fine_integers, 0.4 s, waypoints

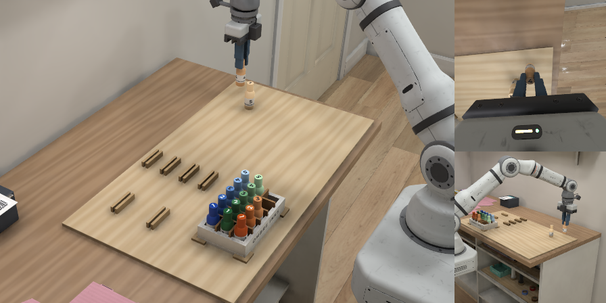R 685 -222 102, 0 1 -100, 4 -100 -1, 16. Camera -103 1093 894, 43 -69 -58, -84 -55 3
68456,-22166,10171,-31344,-672,58,1579

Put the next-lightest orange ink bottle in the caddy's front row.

65464,-18108,17205,-31348,-675,46,0
